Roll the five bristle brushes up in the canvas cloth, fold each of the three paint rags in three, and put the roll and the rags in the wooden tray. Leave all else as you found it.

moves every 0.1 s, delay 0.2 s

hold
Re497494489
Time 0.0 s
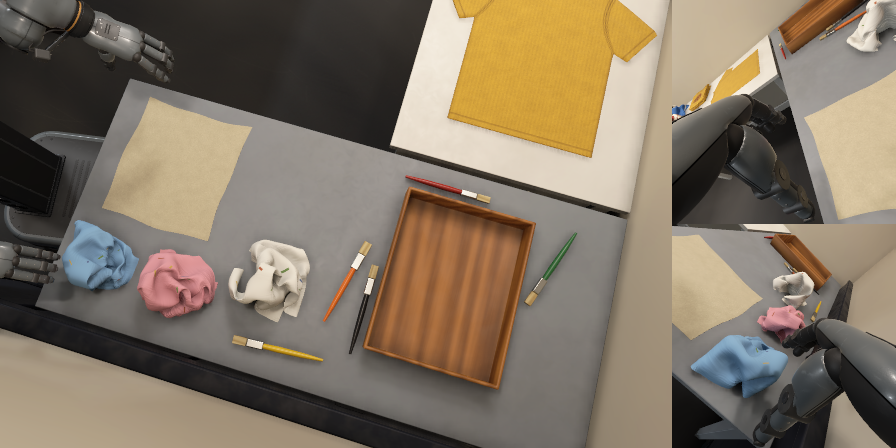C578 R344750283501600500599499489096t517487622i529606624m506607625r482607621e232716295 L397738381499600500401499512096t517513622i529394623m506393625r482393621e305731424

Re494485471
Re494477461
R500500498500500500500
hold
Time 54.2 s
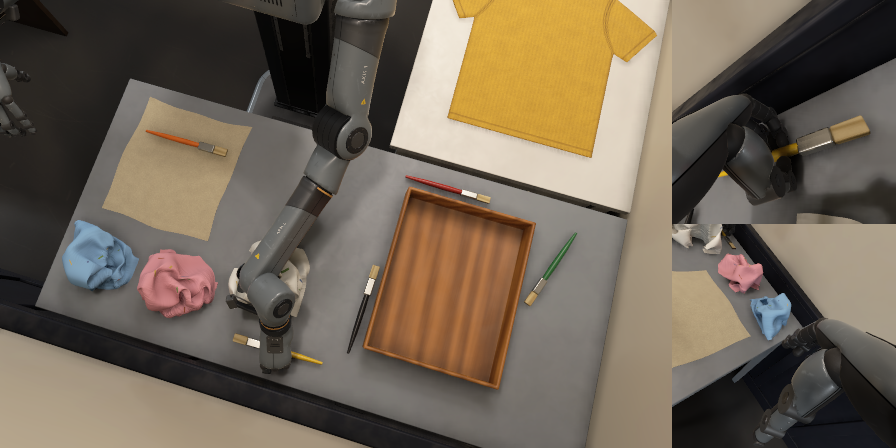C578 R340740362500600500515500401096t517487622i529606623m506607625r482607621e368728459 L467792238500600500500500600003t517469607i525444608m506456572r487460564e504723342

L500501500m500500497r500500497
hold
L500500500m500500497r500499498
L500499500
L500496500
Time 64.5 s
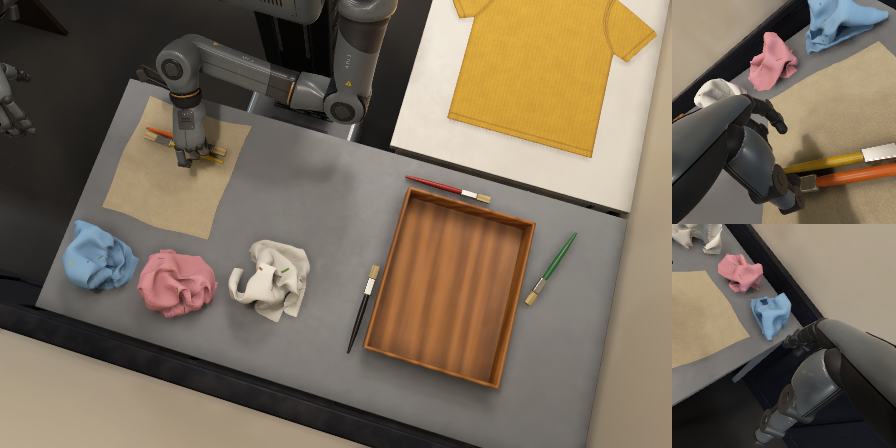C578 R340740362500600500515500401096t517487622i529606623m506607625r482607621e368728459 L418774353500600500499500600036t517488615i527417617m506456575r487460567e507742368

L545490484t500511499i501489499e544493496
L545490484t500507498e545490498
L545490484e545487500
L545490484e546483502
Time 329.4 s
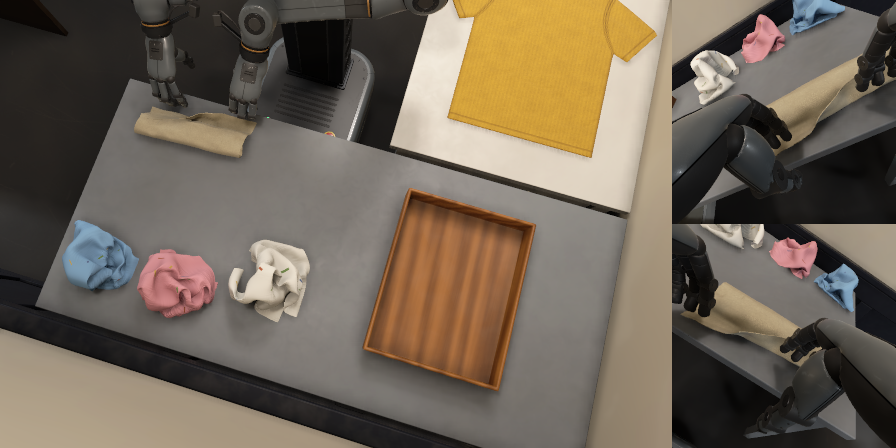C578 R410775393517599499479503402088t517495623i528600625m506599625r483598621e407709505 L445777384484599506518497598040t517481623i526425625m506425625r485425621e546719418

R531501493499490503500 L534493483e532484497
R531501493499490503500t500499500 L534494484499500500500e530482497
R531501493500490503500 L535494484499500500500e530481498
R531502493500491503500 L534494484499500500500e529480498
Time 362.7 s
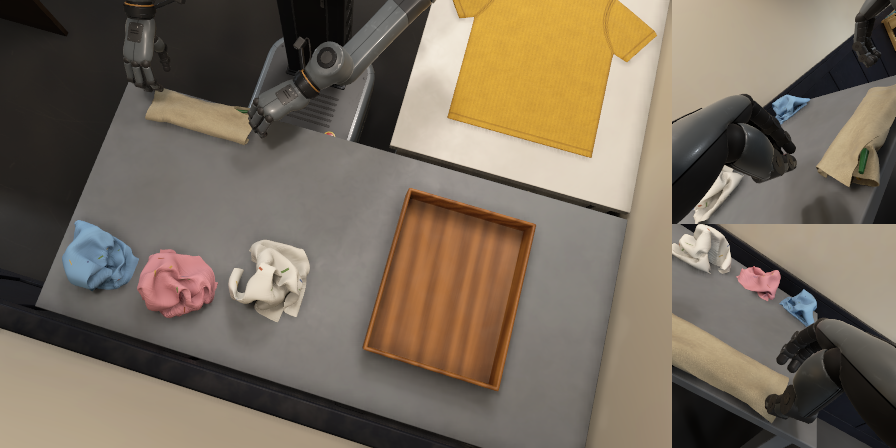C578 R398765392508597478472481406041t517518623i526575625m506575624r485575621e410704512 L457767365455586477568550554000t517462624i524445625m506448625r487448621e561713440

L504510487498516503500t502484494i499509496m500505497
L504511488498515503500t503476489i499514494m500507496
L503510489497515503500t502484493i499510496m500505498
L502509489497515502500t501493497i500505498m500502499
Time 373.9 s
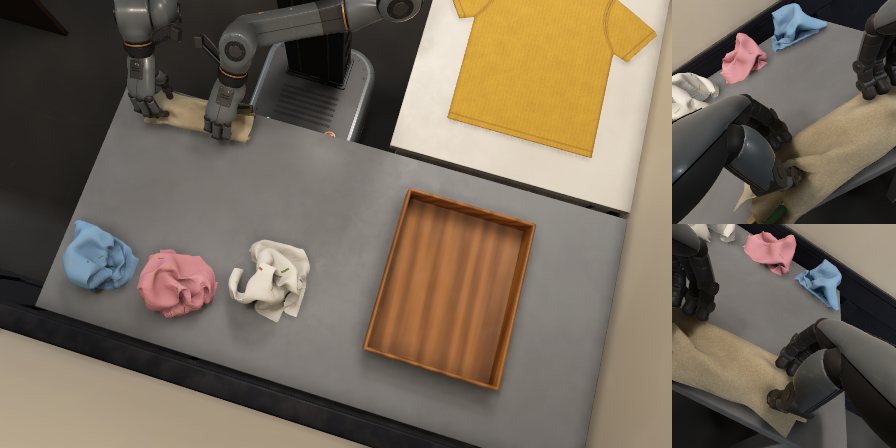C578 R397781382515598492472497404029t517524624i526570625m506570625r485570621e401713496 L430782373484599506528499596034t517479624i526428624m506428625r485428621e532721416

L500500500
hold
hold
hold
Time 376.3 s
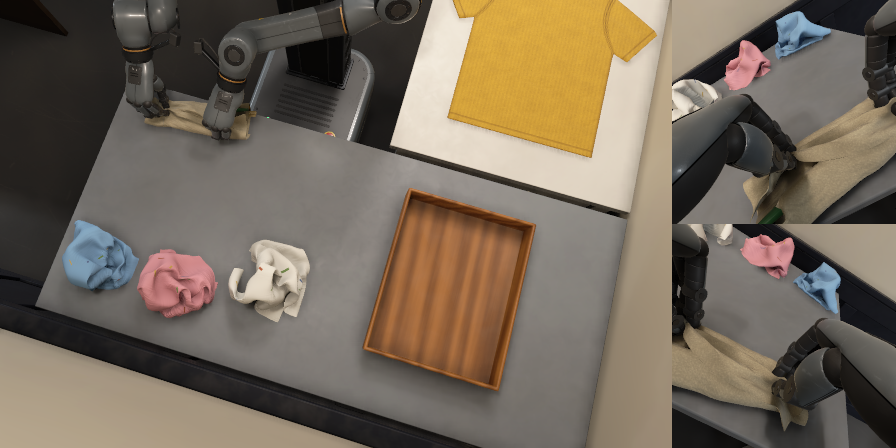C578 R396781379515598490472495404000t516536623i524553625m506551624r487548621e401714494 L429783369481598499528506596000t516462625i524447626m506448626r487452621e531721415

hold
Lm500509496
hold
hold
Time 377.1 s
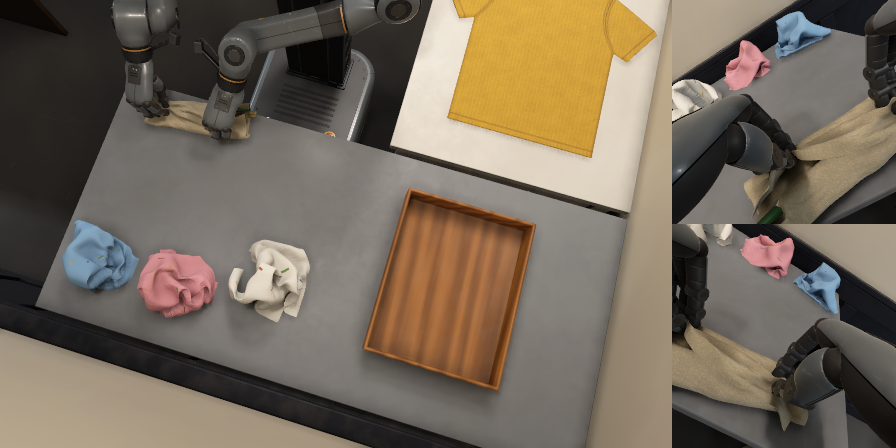C578 R396781379515598490472495404000t516537623i524552624m506551625r487548621e401714494 L429782369481598500528506596000t516460625i524446626m506448627r487453621e531721415

R499494498 L499493497501500500500
R499493497 L499493497e501499495
R499494496501500500500 L499493496501500500500e500499494
R499495494 L498494494e498499494
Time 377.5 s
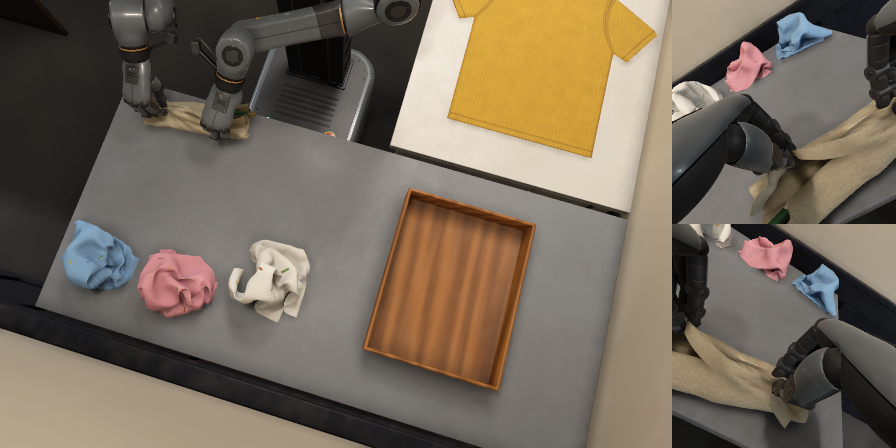C578 R396779378515598491472496404000t516537623i524552624m506551625r487548621e400714493 L428779368482598501528504596000t516460625i524446626m506448627r487453621e531721414

R498496493501500499500 L497495491501500500500
R497496492 L497496490
R497497491501500500500 L497496490501500499500
R497497491501500500500 L497496490
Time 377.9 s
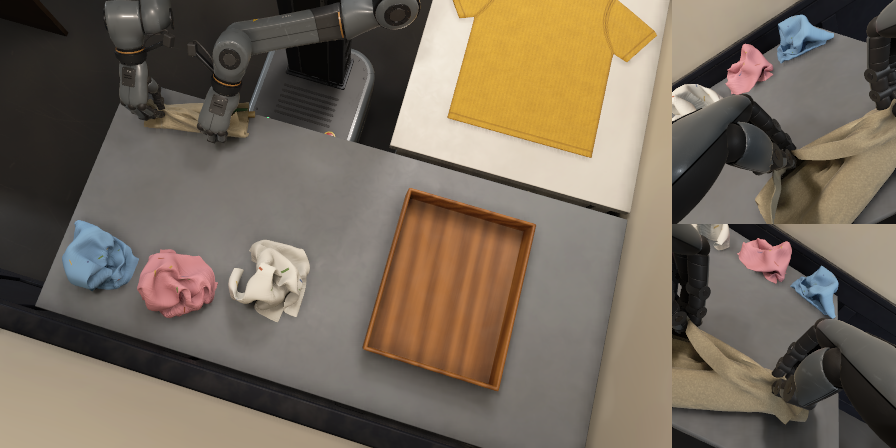C578 R395776375516598493472497404000t516537623i524552624m506551625r487548621e398714491 L428777365482598503528503596000t516460625i524446626m506448627r487453621e530720411

R498496492501500500500 L497496490501500500500
R497496491501500500500 L497496490
R497497491501500500500 L497496489501500500500
R497499491502500500500 L497498489501500499500
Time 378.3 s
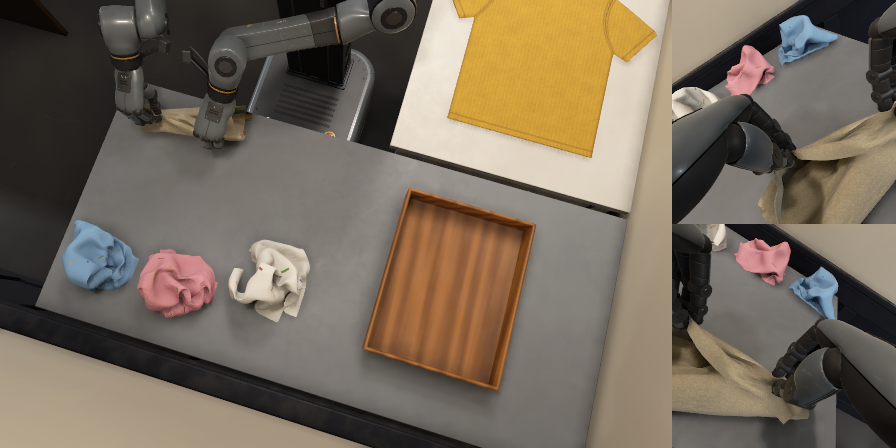C578 R394775371516598494472499404000t516537623i524552624m506551625r487548621e396715487 L426776360483598504528501596000t516460625i524446626m506448627r487453621e528720409

R497500490502500499500 L497500489501500499500
R497501490 L496501488502500500500
R497501490501500500500 L497501488502500500500
R497501490502500500500 L497501488
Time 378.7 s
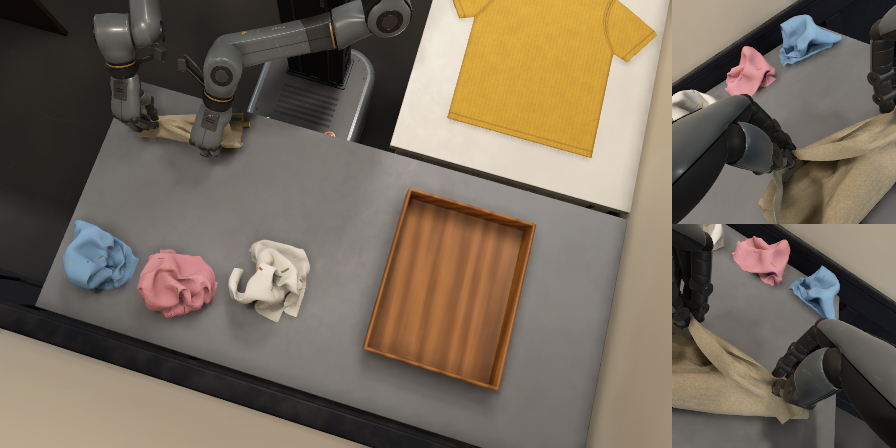C578 R393775367517598497472502404000t516537623i524552624m506551625r487548621e394716482 L425775355484598506528499596000t516460625i524446626m506448627r487453621e526719406

R497501490 L497502488501500499500
R497501489501500499500 L497502488502500499500
R497501490502500499500 L497501488
R496500490 L497501488501499500500
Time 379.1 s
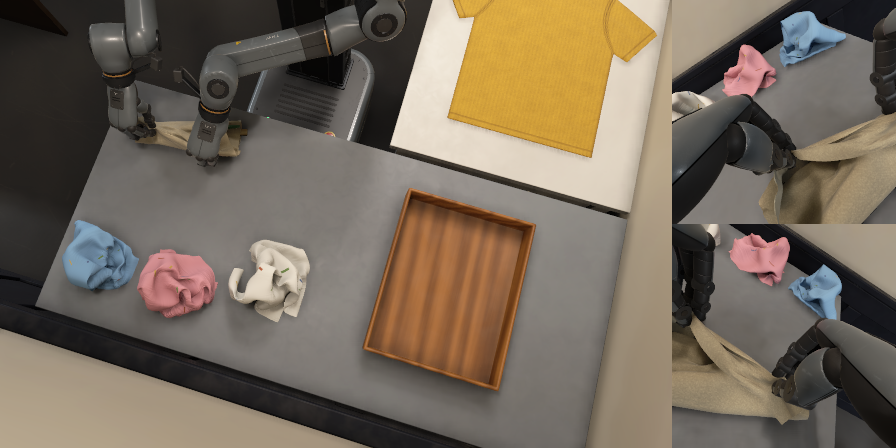C578 R391775363518598499472504404000t516537623i524552624m506551625r487548621e393717477 L423776350485598509528496596000t516460625i524446626m506448627r487453621e522718403

R497501491501500500500 L497501490502499499500
R498501493501500500500 L497500492
R499500496 L499500495
Le501498496
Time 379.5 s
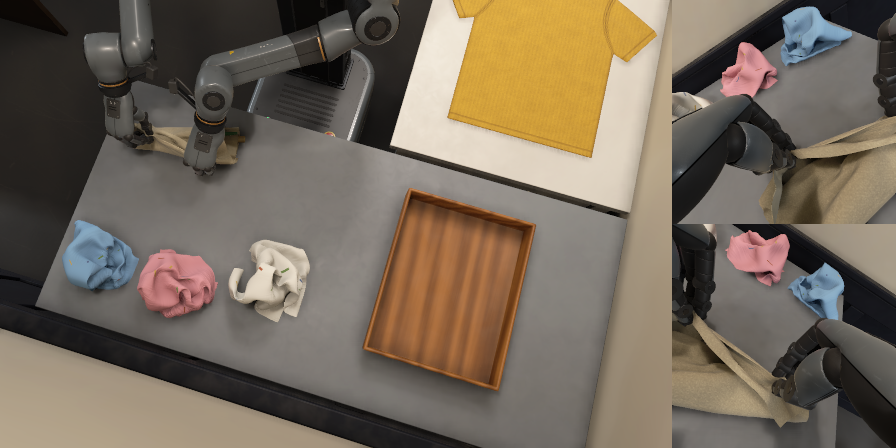C578 R390776359518598501472506404000t516537623i524552624m506551625r487548621e391717472 L422776346485598511528493596000t516460625i524446626m506448627r487453621e519717400

hold
hold
hold
hold
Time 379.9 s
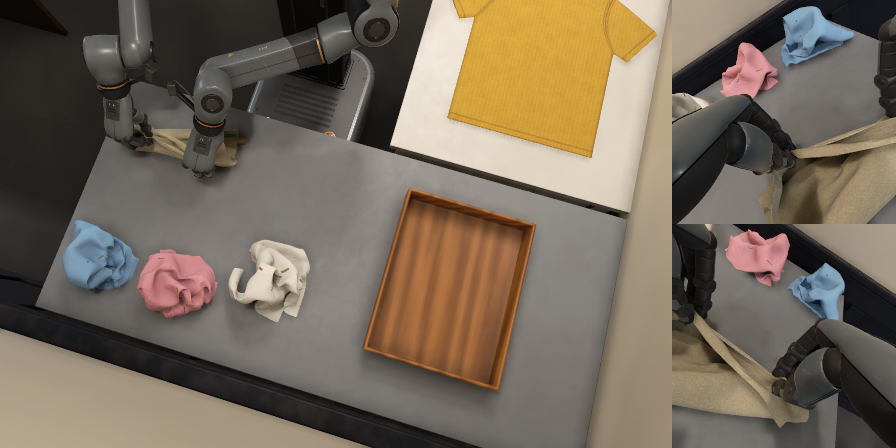C578 R390776358518598501472506404000t516537623i524552624m506551625r487548621e391717470 L422776345485598511527493596000t516460625i524446626m506448627r487453621e519716398

R499500498 L499501498
R498500495 L499500495
R497501491 L498499491
R497501489 L497500488
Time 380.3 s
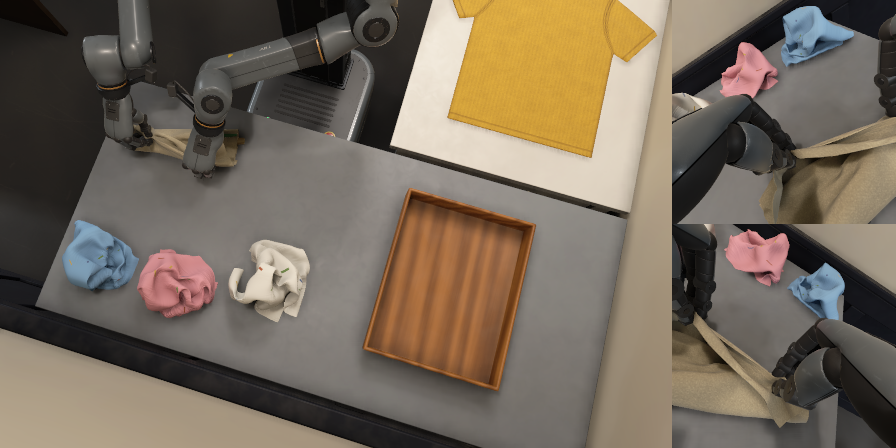C578 R390776357518598501472506404000t516537623i524552624m506551625r487548621e391717470 L422777344485598511527493596000t516460625i524446626m506448627r487453621e518716398

R497500488 L496500487
R496500488 L496499487
R496500488 L497499487
R496501488 L496499487
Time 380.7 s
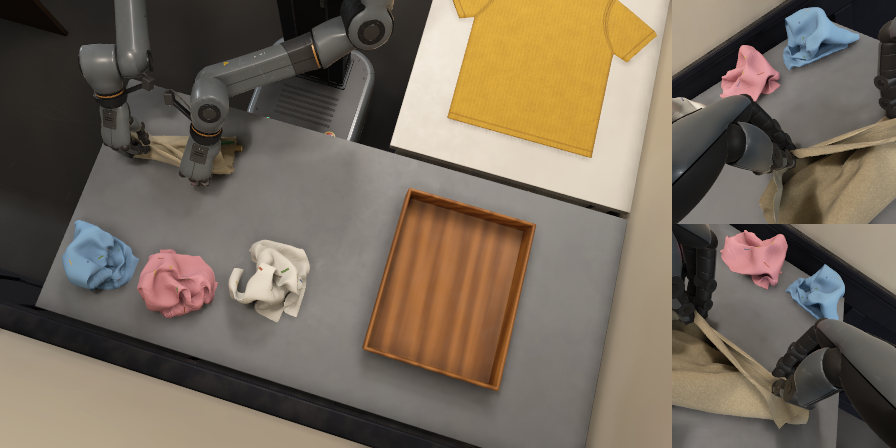C578 R388776353518598501472507404000t516537623i524552624m506551625r487548621e390717465 L420777339485598511527493596000t516460625i524446626m506448627r487453621e516714396

R496501488 L496500487
R496500488 L497500488
R497500491 L498500490
R498500494 L498499493
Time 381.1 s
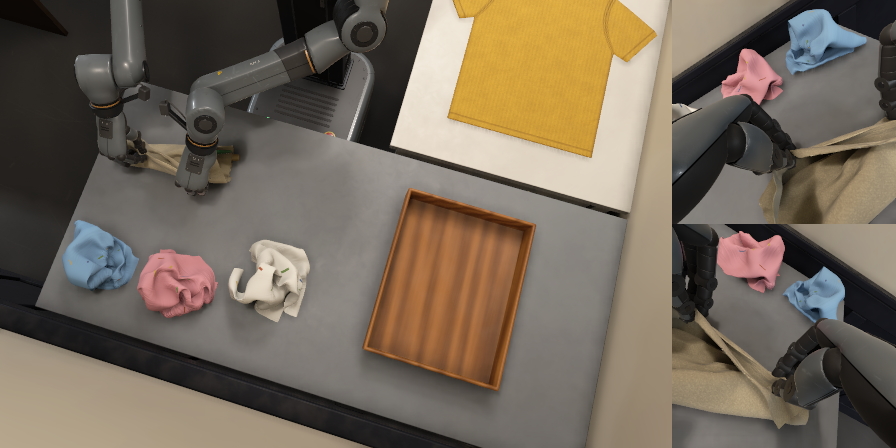C578 R387776348518598501472507404000t516537623i524552624m506551625r487548621e389717460 L419777334485598511528493596000t516460625i524446626m506448627r487453621e512712393

hold
hold
hold
R500500500
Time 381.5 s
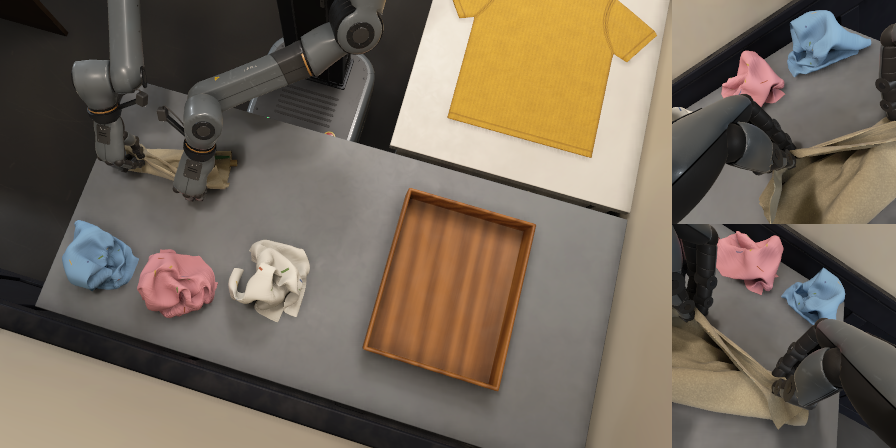C578 R386777345518598501472507404000t516537623i524552624m506551625r487548621e389717457 L418777331485598511528493596000t516460625i524446626m506448627r487453621e510711392

hold
Rt501505498i500501500m500505500r499509502
R500499499t501486501i502519502m500516501r498524502 L500500499
Rt500473501i503527501m500534501r497531500
Rt500472501i503529500m500527500
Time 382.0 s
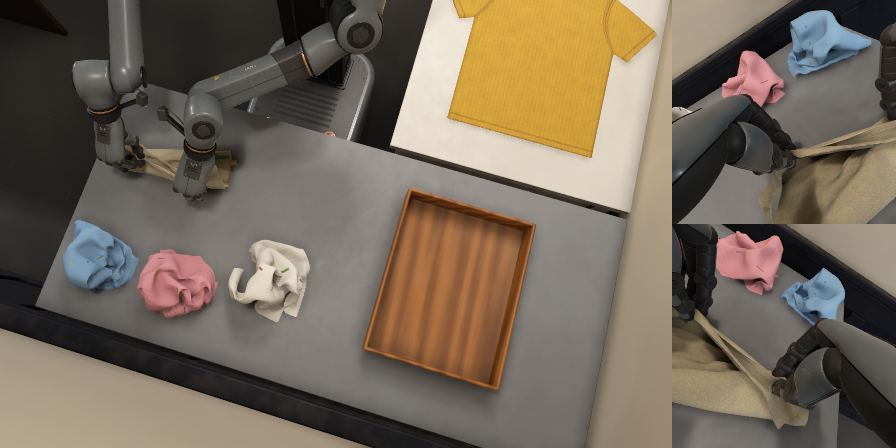C578 R386777345518598501472507404000t516537623i524553625m506551625r487549622e389717457 L418777331485598511528493596000t516460625i524446626m506448627r487453621e510711392

Ri502517499m500518499r499511499
Ri501508499r499509499
hold
hold
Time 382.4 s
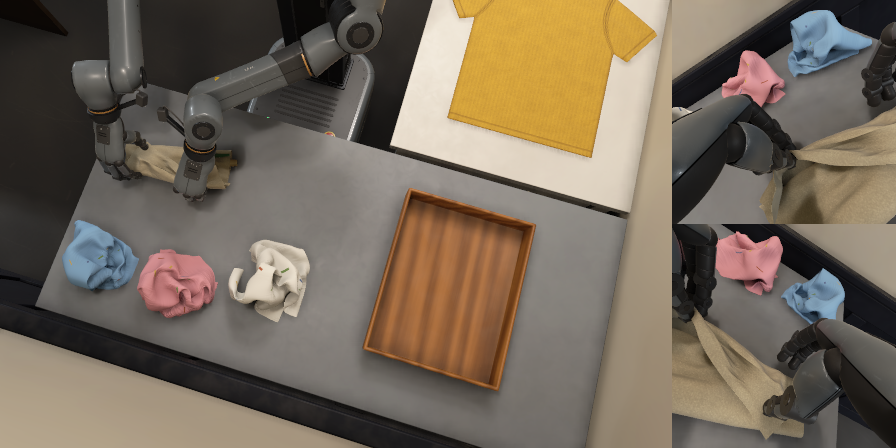C578 R386776345518598501472506404055t517511624i527583625m506583625r485579622e389717457 L418777331485598511527493596000t516460625i524446626m506448627r487453621e510711392

hold
hold
R500499500
R499499499 L500499499
R499499498
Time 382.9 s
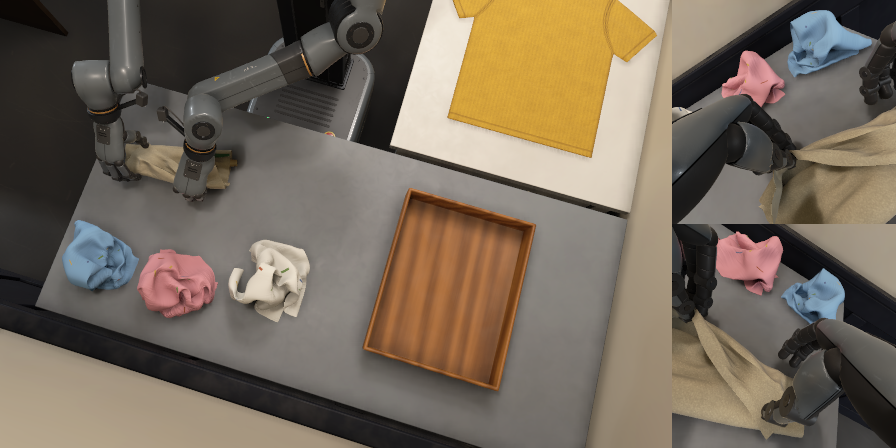C578 R386776345518598501472506404060t517508624i527585625m506585625r484586621e389717457 L418777331485598511528493596000t516460625i524446626m506448627r487453621e510711392

R500498498 L500499498
R500498499 L500499498
R500497499 L499498498
R499495498 L499498497
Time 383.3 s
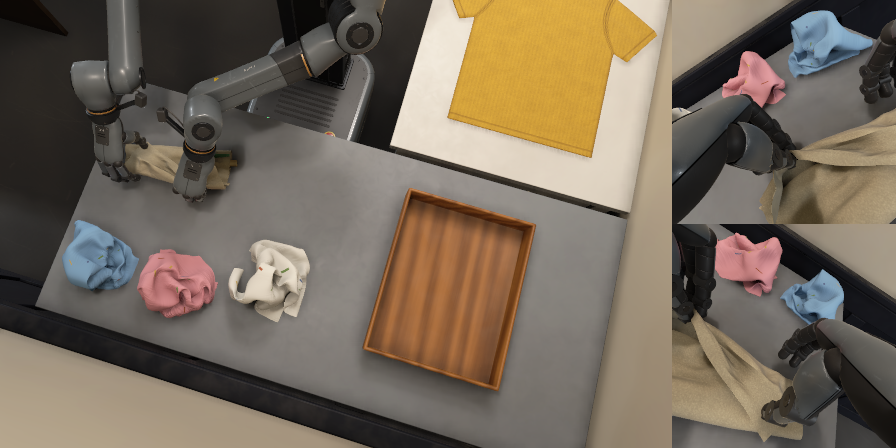C578 R386776344518598501472507404060t517508624i527585625m506585625r484586621e389716456 L418776330485598511527493596000t516460625i524446626m506448627r487453621e510711391

R499494498 L499498496499500501500
R500494498499500500500 L499498495
R500493498 L499498495499500500500
R499493498499500500500 L498497496499500500500
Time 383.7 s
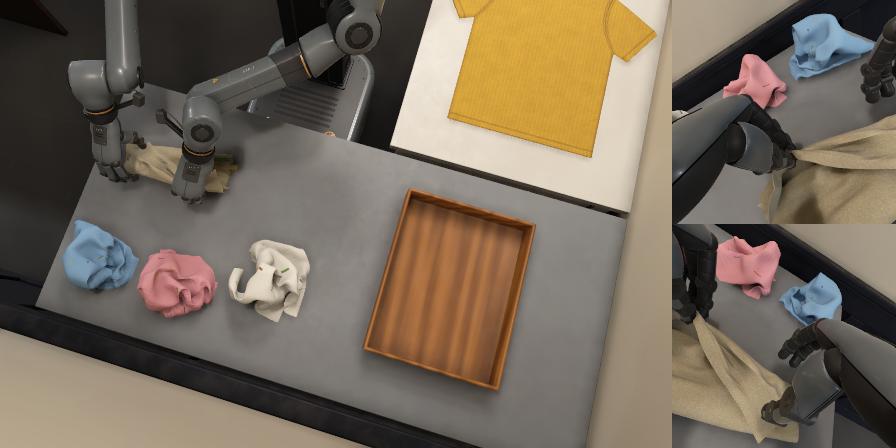C578 R386774343518598501472507404060t517508624i527585625m506585625r484586621e388716456 L417776329485598511528494596000t516460625i524446626m506448627r487453621e509711391

R499493498499500501500 L499497496499500500500
R499494499499500501500 L499498495499500500500
R500494499499500500500 L499498494498500501500
R500495498499500500500 L499497495
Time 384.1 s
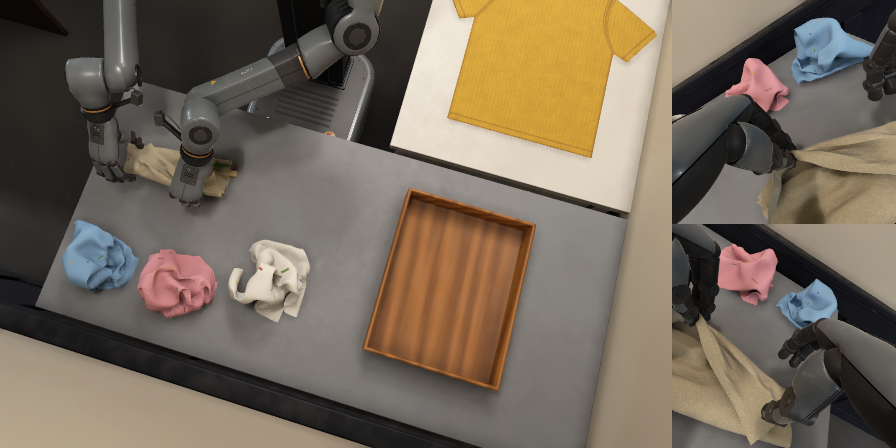C578 R385771342518598500472504404060t517508624i527585625m506585625r484586621e388716456 L416775327485598509528495596000t516460625i524446626m506448627r487453621e509710390

R500496499499500500500 L499497495
R500497499499500500500 L498498494499500500500
R499497499499500501500 L498499494
R500497499499500501500 L499499495499500500500
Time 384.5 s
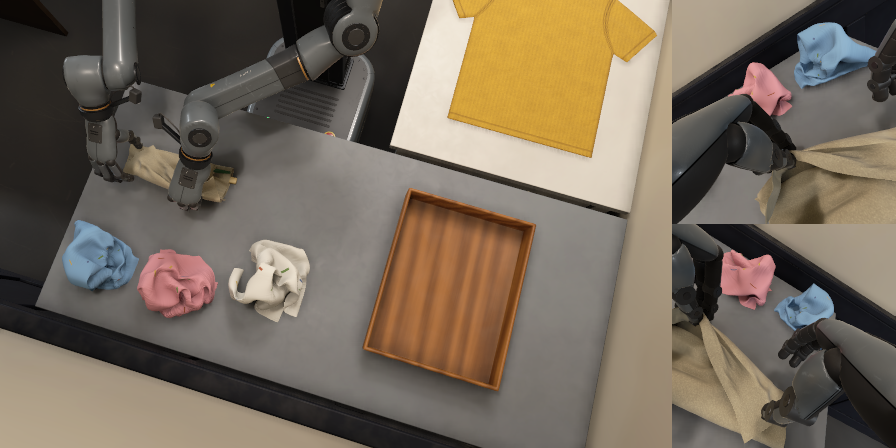C578 R385769342518598498472503404060t517508624i527585625m506585625r484586621e388716456 L416774324484598508528497596000t516460625i524446626m506448627r487453621e508709389

R500497499499500500500 L499498495
R500497499499500500500 L499498494499500501500
R500497500499500500500 L498498494498500501500
R500498500499500500500 L498498496
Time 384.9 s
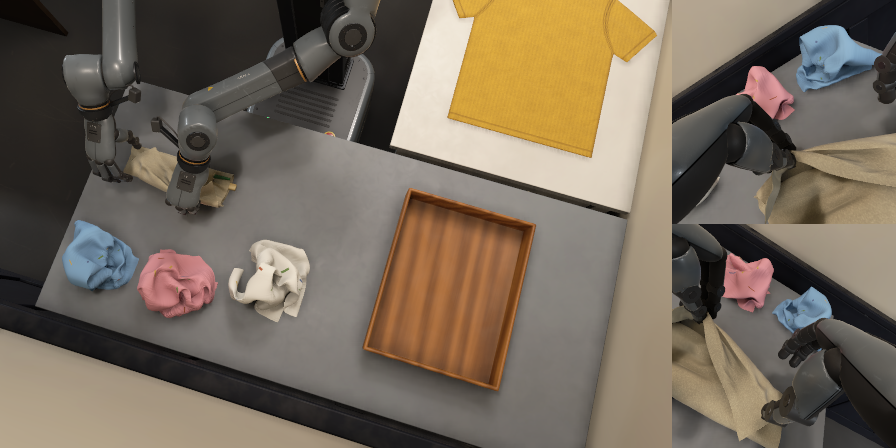C578 R385767341517598497472501404060t517508624i527585625m506585625r484586621e388716456 L415773322484598506528498596000t516460625i524446626m506448627r487453621e506708388

L499499498
hold
hold
L500499500
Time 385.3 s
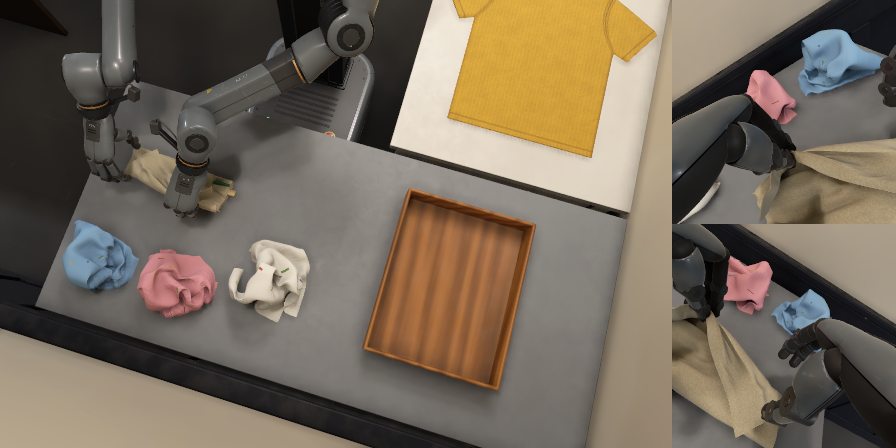C578 R385767341517598495472500404060t517508624i527585625m506585625r484586621e388716457 L415773320483598505528500596000t516460625i524446626m506448627r487453621e506707388

hold
Rt500503500i500498500m500497500r500497500
R502500500498500501500t500505500i500496500m500495500r500495500
R505501501495500501500t500505500i500496500m500495500 L500498500500500501500
R508503501492500500500t500504500i500495500m500495500r500495500 L501496500501500502500
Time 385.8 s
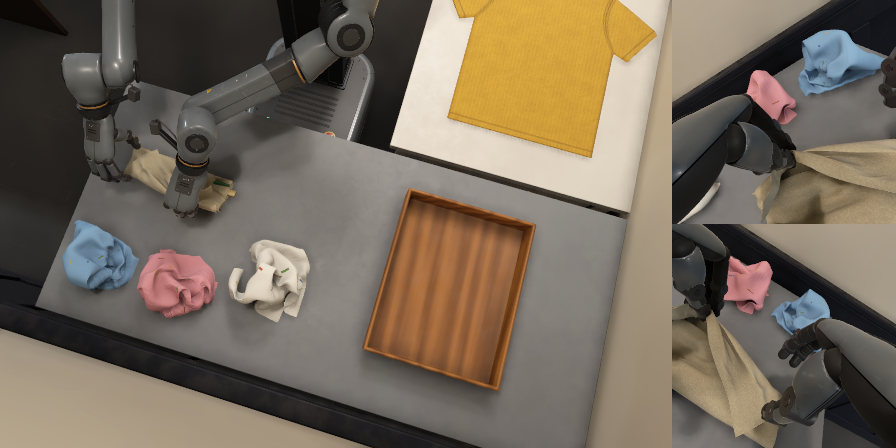C578 R385767341517598495472500404060t517509624i527585625m506585625r484585621e388716457 L415773320483598505528500596000t516460625i524446626m506448627r487453621e506707387

R510504501490499501500t500504500i500495500m500496500r500496500 L502496500501500503500
R511504502489499501500t500499500i500499500m500499500 L501496500501500503500e507500497
R511504502489499501500t500504499i500498499m500498499r500498500 L501496500501500503500
R511504502489500501500t500501500i500498500m500499500 L500495500501500503500
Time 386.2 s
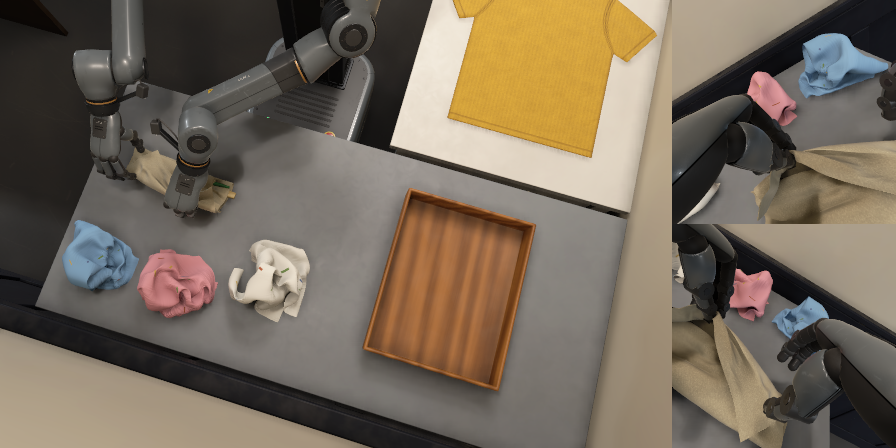C578 R388768341516598485473490404048t517514624i526579625m506578625r485579621e391718461 L415771320480598506528500596000t516460625i524446626m506448627r487453621e507708388

R511505502489500501500t500503500i500497500m500498500 L500495500501500503500
R511505501489499501500t501509499i500494499m500497499 L501495500501500503500
R511505501489499501500t500501500i500501500m500501500 L501495500501500503500
R511505502489499500500t500498500i500502500m500501500 L501496500501500503500
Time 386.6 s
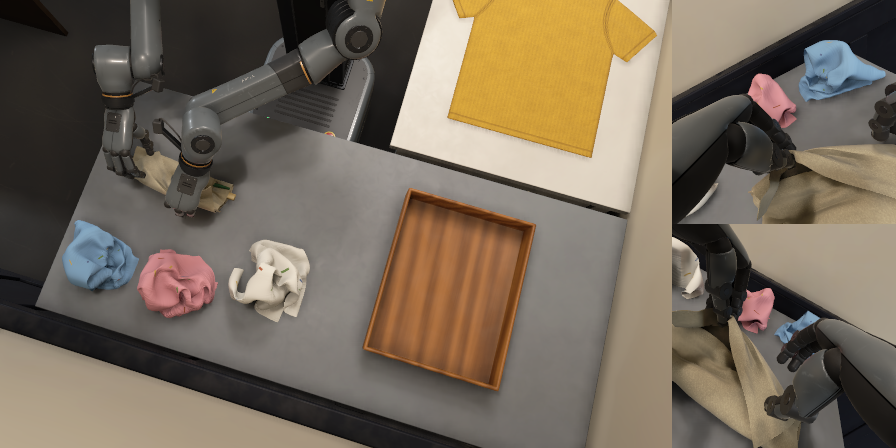C578 R392769341514594469474473407044t517516624i526577625m506577625r485577621e399720467 L415769320476597507528500596000t516460625i524446626m506448627r487453621e509708387

R511505502489499500500 L500496500501500503500
R508504501491500501500 L500497500500500502500
R505503501494500501500 L500497500500500502500
hold
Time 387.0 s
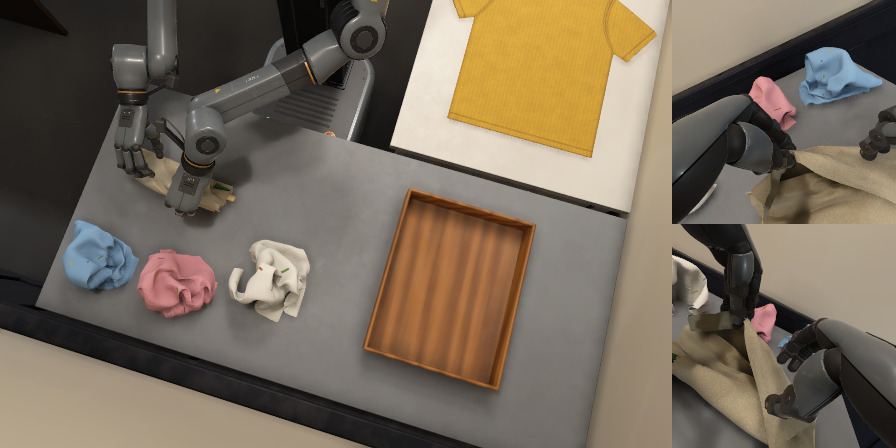C578 R397771341514587454475458413043t517517623i526577624m506577624r485577621e407721471 L415768320472596508528500596000t517460625i524446626m506448627r487453621e511709387

hold
L500500500
hold
hold
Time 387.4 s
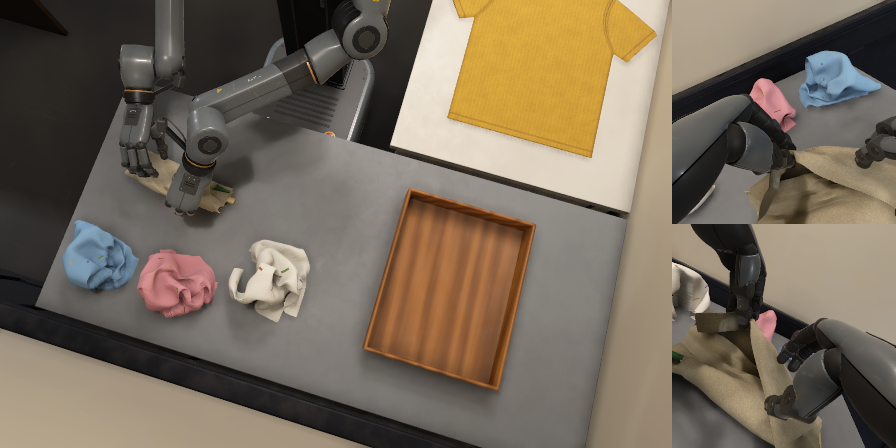C578 R398772341514585449476453415043t517517623i526577624m506577624r485577621e410722471 L415767320470595508528500596000t517460625i524446626m506448627r487453621e512709387

R502499499499500500500t500499500i500501500m500502500r500501500
R503499498498500500500t500493500i501507500m500507500r499507500
R504500498496500501500m500507500
R505500497495500502500
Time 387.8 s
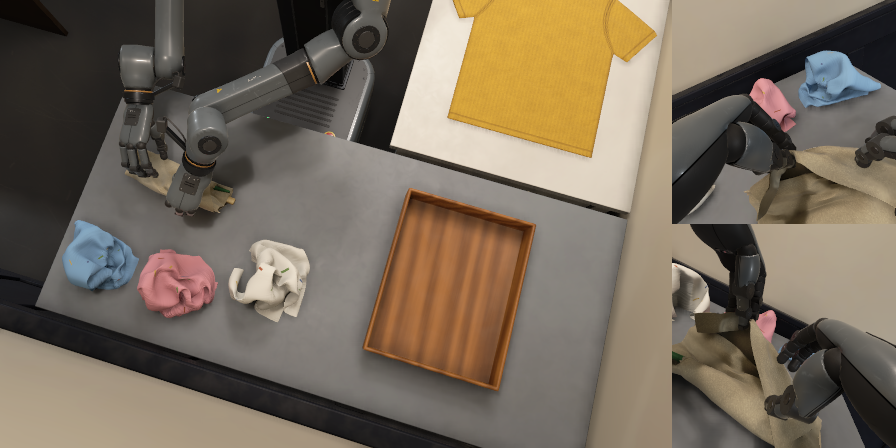C578 R398772341514585449476453415044t517517623i526577624m506577624r485577621e410722471 L415767320470595508528500596000t517460625i524446626m506448627r487453621e512709387

R507500496495500501500
R507500497495500501500
R506499497495500502500
R506499496495500502500
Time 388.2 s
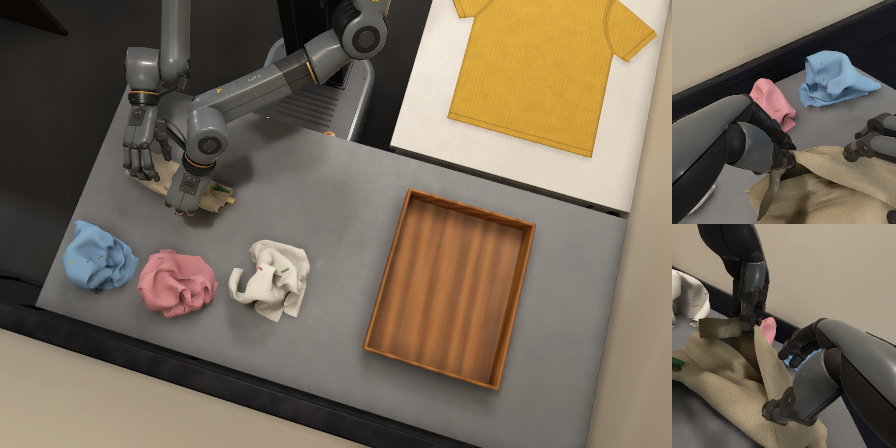C578 R400772339512581443476447419057t517510623i527584624m506584624r484584621e414722470 L415767320470595508528500596000t517460625i524446626m506448627r487453621e512709387

R506500496495500501500
R506500496495500501500
R505501496496500501500
R504501495496500501500
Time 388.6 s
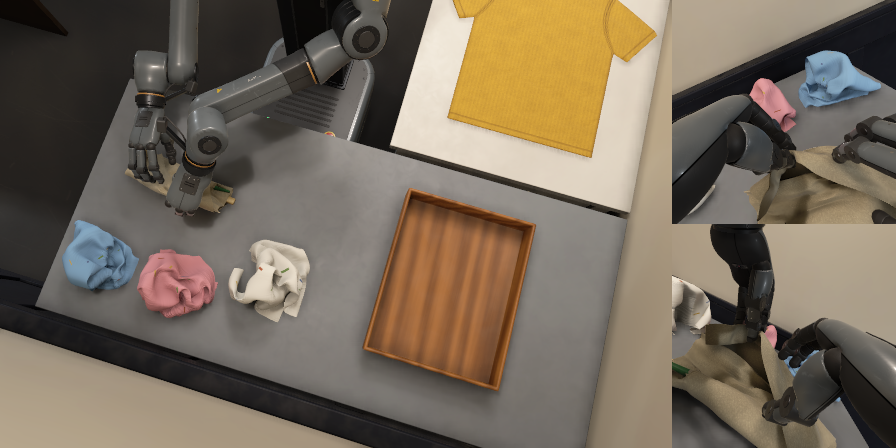C578 R403771338510578438478441422057t517510623i527584624m506584624r484584621e419722468 L415767320470595508528500596000t517460625i524446626m506448627r487453621e512709387

R502503493
R500503491
R498503491
R497502492
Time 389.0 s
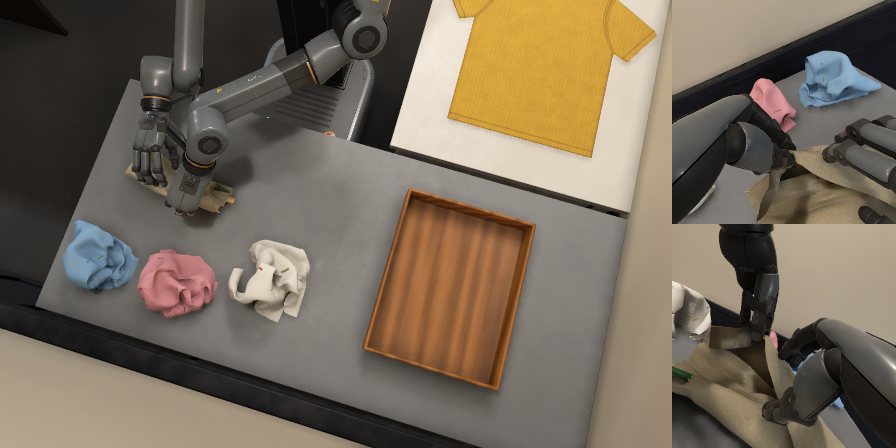C578 R405772335509574433479436427057t517510623i527584624m506584624r484584621e422723465 L415767320470595508528500596000t517460625i524446626m506448627r487453621e512709387

R496501492
R495500492
R494499492 Lt502479492
R493499493
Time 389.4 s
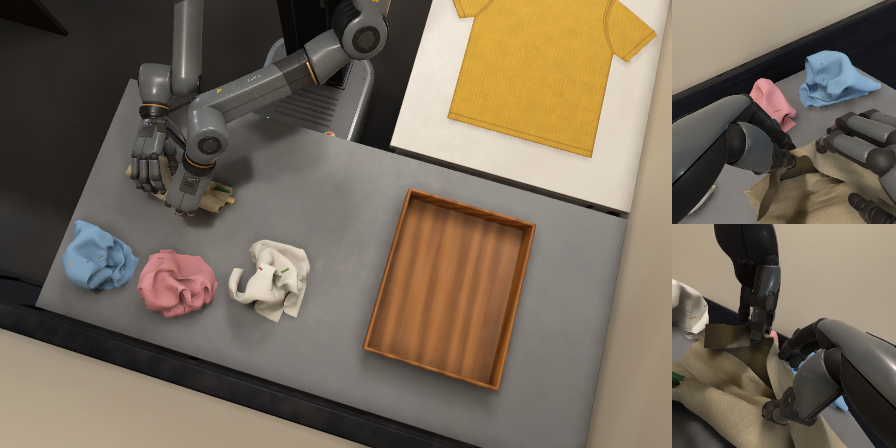C578 R404773331509574433478436426057t517510623i527584624m506584624r484584621e421723461 L415767320470595508528500596000t517460625i524446626m506448627r487453621e512709387

R493498495
R493497497
R494497498
R495498499
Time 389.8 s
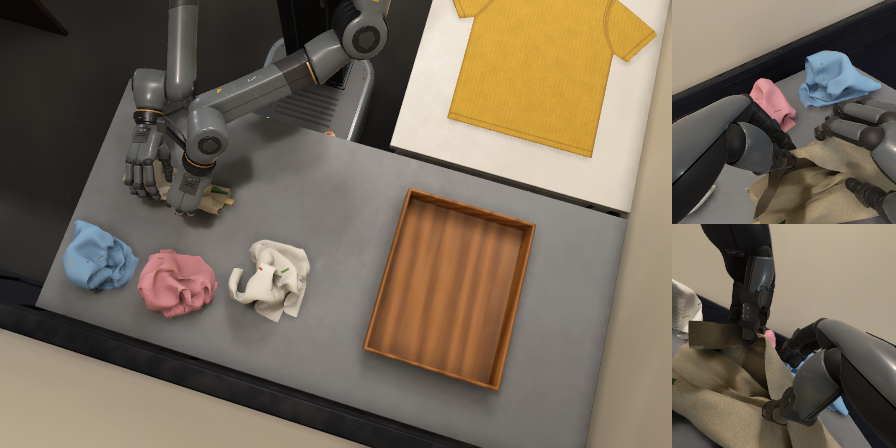C578 R401772328509574433479436426057t517510623i527584624m506584624r484584621e418723458 L415767320470595508528500596000t516460625i524446626m506448627r487453621e512709387

hold
hold
hold
R500499501 L500499500
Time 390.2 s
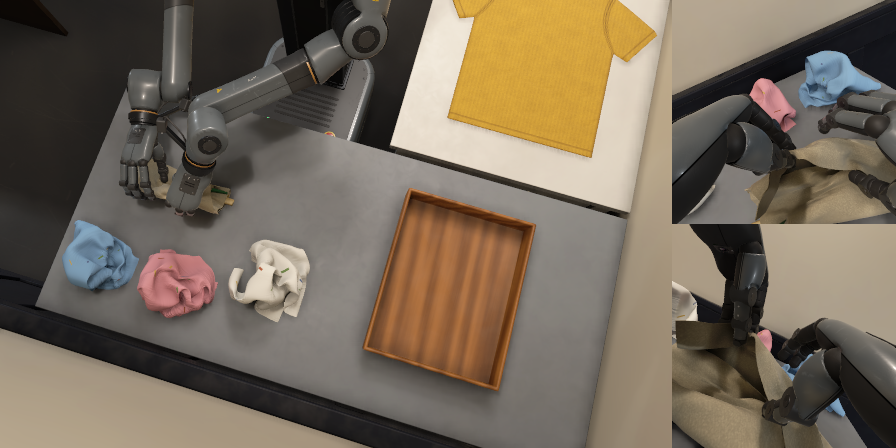C578 R399772327509574433479436426057t517510623i527584624m506584624r484584621e416723458 L415767320470595508528500596000t516460625i524446626m506448627r487453621e512709387

R498498502501500500500 L500497501e503497495
R497497503502500500500 L500495501e506495492
R497497505502501500500 L501495501e505496493
R497497506503501500500 L500495501e503498496
R496496505503500500500 L500494501
